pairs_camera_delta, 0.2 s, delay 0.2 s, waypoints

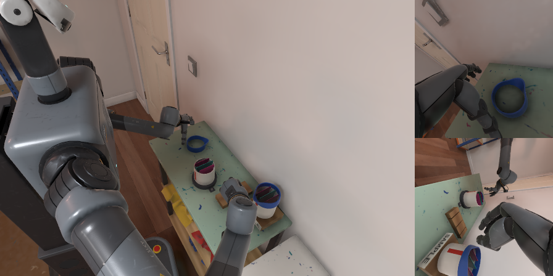R 109 196 882, 49 25 84, -60 -60 53, 12, tips 17 32 123, 25 61 124, 6 61 125, -13 40 67. L -101 -26 1264, 12 71 69, -13 70 -70, 96, tips 17 32 111, 31 -123 112, 6 -125 113, -20 -122 112. Camera 951, 1 -71 -70

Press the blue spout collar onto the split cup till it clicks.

R: position x=+1 y=+0 z=+1 rotation rx=+0.3 ry=+0.1 rz=+0.4 grip=-1 thumb thumb_x=+0 thumb_y=-1 thumb_z=+0 index index_x=+0 index_y=+1 index_z=+0 middle middle_x=+0 middle_y=+0 middle_z=+0 ring ring_x=+0 ring_y=+0 ring_z=+0 | L: position x=+24 y=+10 z=+2 rotation rx=+0.8 ry=-5.1 rz=+3.4 thumb thumb_x=+0 thumb_y=-11 thumb_z=+7 index index_x=-1 index_y=+8 index_z=+5 middle middle_x=+0 middle_y=+6 middle_z=+4 ring ring_x=+1 ring_y=+8 ring_z=+5
